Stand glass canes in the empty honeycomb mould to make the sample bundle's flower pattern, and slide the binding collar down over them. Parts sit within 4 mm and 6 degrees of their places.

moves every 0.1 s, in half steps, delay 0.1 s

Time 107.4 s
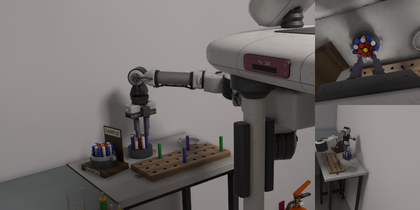C515 R474632629500600500582500557028e560582602

hold
hold
R525482479
R549464455
R569460440
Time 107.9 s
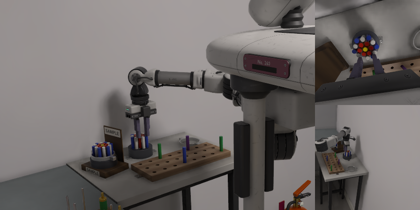C515 R476631628500600500582500557028e563582602

R572474434
R574486432e585476487
R576492431
R576498431
R576508431
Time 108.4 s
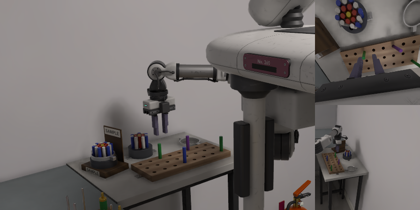C515 R494625611500600501582500557028e584575600

R572522434
R567534438
R546540457498500500500
R525538477
R510524491
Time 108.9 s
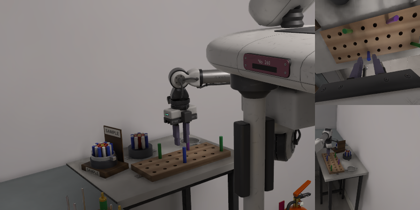C515 R512631596500600501582500557028e602577595

hold
R500500500
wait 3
R500500500500500500472
hold
hold
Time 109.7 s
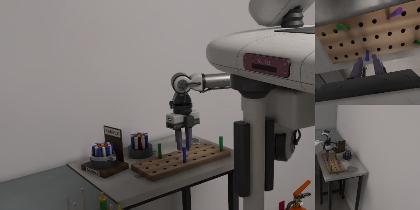C515 R513634595500600500582500557028e604579595

hold
hold
hold
R500498500
R500464500
R498422502
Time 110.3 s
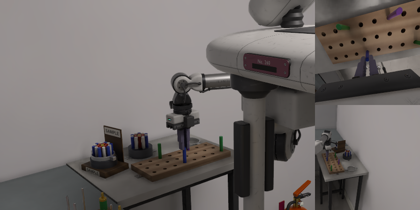C515 R513634595500600500582500557010e604579595

R479410517
R452426537
R427450556
R416470565
R412484569
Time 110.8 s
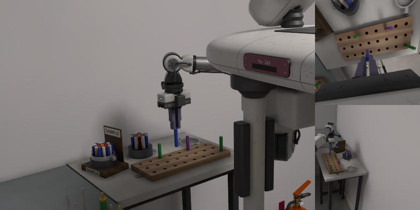C515 R504616602500600499582500557010e594571596

R412490569502500500500
R412496571
R412500571
R420504565
R431508554
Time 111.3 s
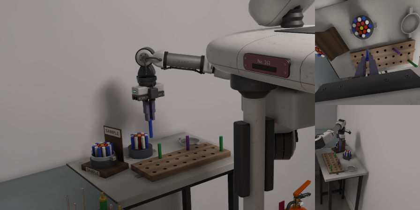C515 R481613619500600499582500557010e567572600

R456508535
R483504515
hold
hold
R500542500
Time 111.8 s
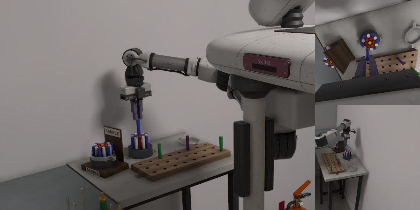C515 R471613627500600500582500557010e555574599

R500580500
R500578502
R500550502e506516506
R500534498
R502534500500500500518
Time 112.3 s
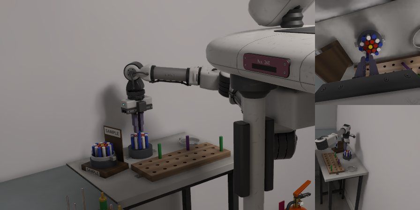C515 R471627627500600500582500557010e557580601

R500524500
hold
hold
hold
hold
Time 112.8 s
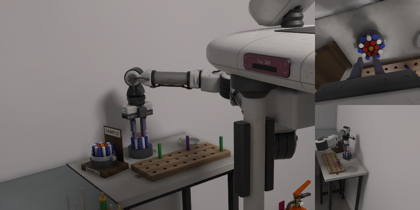C515 R471632627500600500582500557028e558581602

hold
hold
hold
hold
hold
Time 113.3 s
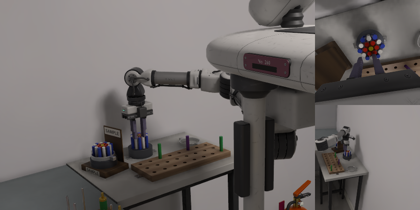C515 R471632627500600500582500557028e558581602

hold
hold
hold
hold
hold
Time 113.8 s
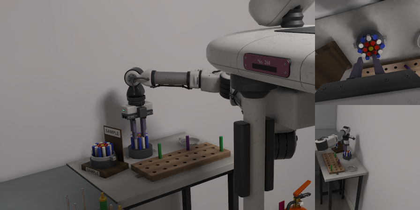C515 R471632627500600500582500557028e558581602

hold
hold
hold
hold
hold
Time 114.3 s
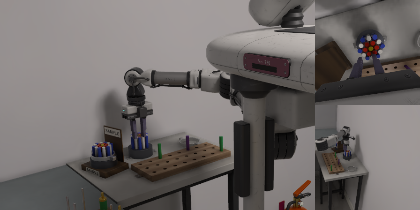C515 R471632627500600500582500557028e558581602

hold
R531484522500498500540
R565468542500494500540
R587472557500494500540
R592494559500494500540
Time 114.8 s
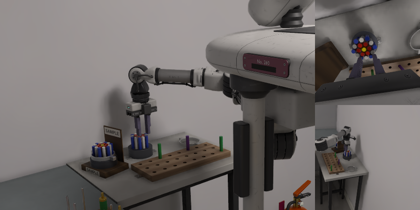C515 R478629631500600500581500558036e563580602

R594512561500494500540
R594520561500494500538
R594526561500494500500
R592532559500494500500
R587542557500494500500
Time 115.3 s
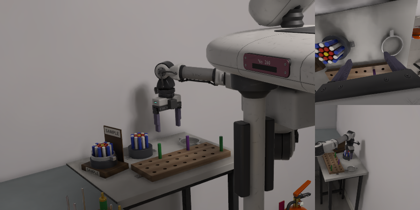C515 R502631647500600500578500563099e580582602

R581550553500492500500
R562558540500492500500
R542558526500494500500
R519538513
R506514506
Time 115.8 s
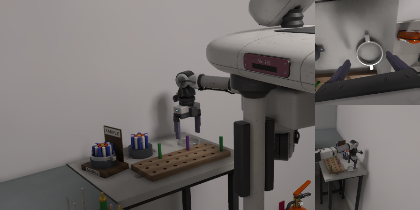C515 R520644659500600500574501567103e590590602

hold
hold
R498522498
R500540498500500500460
R500534500500500500460
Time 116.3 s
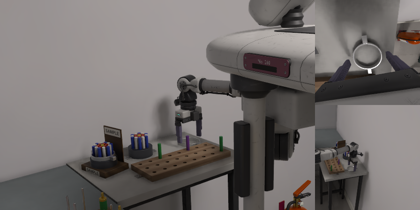C515 R521649660500600500574500568103e591592602

R500512500500500500460
R500500500500500500460
R500500500500500500490
R500500500500500500490
R500492500500500500490
R500460500
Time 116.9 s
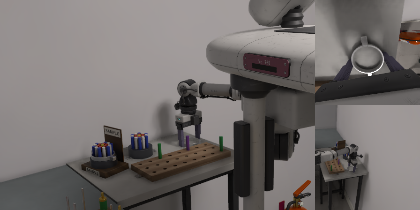C515 R521652660500600500574500568086e591594602

R498428498500502500500
R490428495500514500500
R481446489500528500500
R471466486500536498500
R463472482500538498500
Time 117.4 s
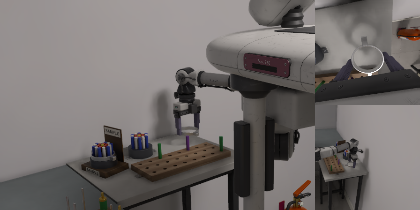C515 R519638659500600500580500560086e589587602

R459478480500538500500
R459482480500538500500
R457484478500536500500
R457486478500536500500
R457486478500536500500
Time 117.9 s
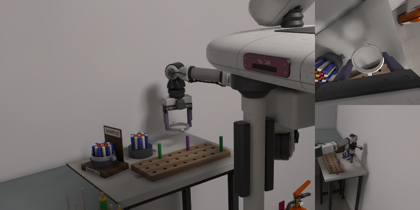C515 R509633654500600500596500529086e582583602

R457488478500538500500
R455490479500538500500
R455492479500536500500
R457492478500536500500
R457492478500536500500
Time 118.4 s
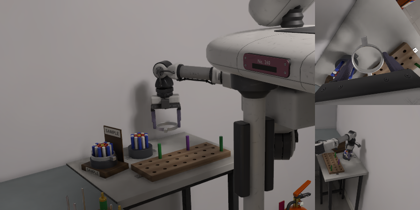C515 R497630648500600500600500496086e575580602

R455492479500538500500
R455492479500538500500
R455494479502536500500
R455496479502536500500
R455498477500536500500
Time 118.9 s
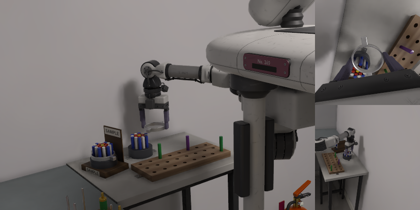C515 R485628642500600500593500463086e566578601

R457500476500538500500
R457502478500538500500
R457502480500536500500
R467506484500536500500
R479510489500534500500
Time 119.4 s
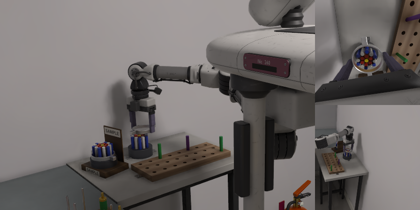C515 R473628636500600500575500434086e556577600

R490506497500522502500
R496502500
R500500500
hold
R500502500
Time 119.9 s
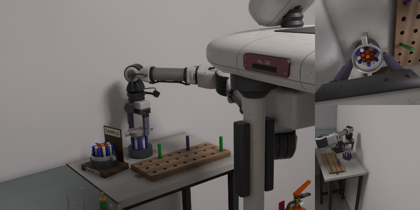C515 R471629635500600500563500422086e554578600

R500512500500500498500
R500526498
R500548498
R502562500
R502552502
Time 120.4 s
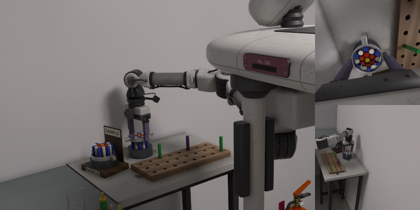C515 R470635634500600500563500423086e554580601

R500534500500500502518
hold
R500504500500500500500
hold
hold
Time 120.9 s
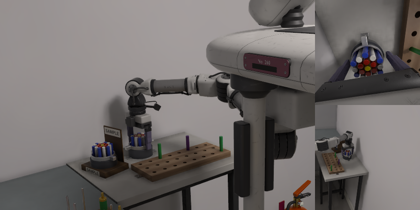C515 R471643635500600500563500422104e555584602

hold
R500460500e498472492
R500418498e493456488
R504392494e499446484
R509394487e503450486
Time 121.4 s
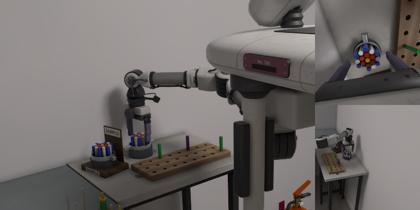C515 R471632634500600500563500423104e555579600

R522400473
R534406456
R547420439
R554434429e566474494
R556450427e568488496
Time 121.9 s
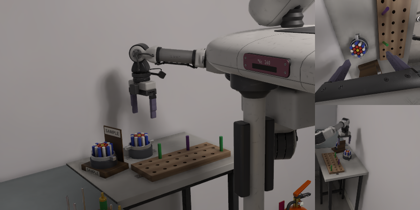C515 R477610625500600500563500423104e562566597

R550464435
R532482460
R511494485
hold
R498502500
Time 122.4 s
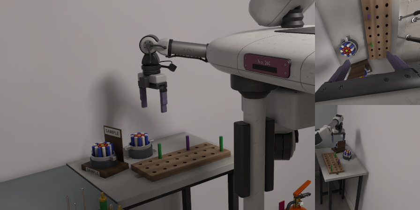C515 R488602613500600500563500423104e575563595

hold
hold
hold
hold
hold
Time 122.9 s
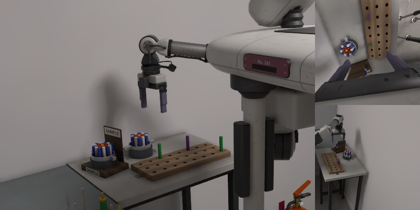C515 R487602612500600500563500423104e574563595

hold
hold
hold
hold
hold
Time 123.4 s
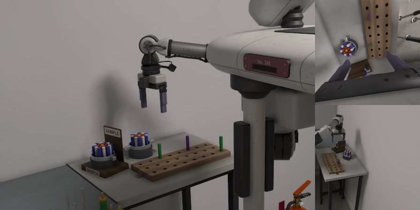C515 R487602612500600500563500423104e574563595

done
